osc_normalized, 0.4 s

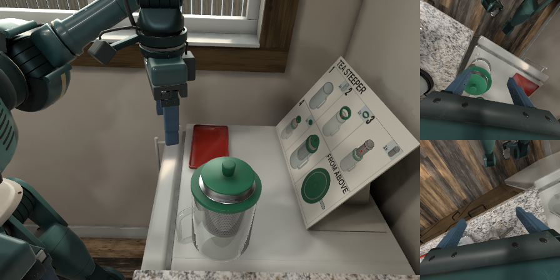R 370 -190 250, 0 0 -100, 0 100 0, 110. L 392 147 309, 0 -1 -100, -54 84 0, 80. Base. Camera 570 -236 592, -21 77 -61, 96 29 4

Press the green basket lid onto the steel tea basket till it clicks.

done
